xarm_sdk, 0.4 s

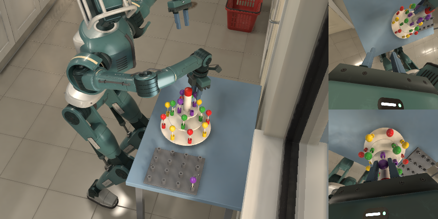R 462 -14 207, -5 -4 -100, 79 -61 -1, 26. L 294 259 353, 31 -29 -91, -42 -90 15, 44. Base. Camera 821 -1385 1577, -24 65 -72, 93 36 2
right.set_servo_cartesian([461.5, -13.9, 207.0, -179.2, 3.5, 52.6])
right.set_gripper_position(202)
left.set_servo_cartesian([294.4, 258.8, 353.2, 170.9, -23.5, -21.3])
left.set_gripper_position(341)
base.move(0.0, 0.0, 0.0)

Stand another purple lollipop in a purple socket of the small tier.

right.set_servo_cartesian([461.6, -14.0, 205.0, -178.8, 3.6, 52.6])
right.set_gripper_position(321)
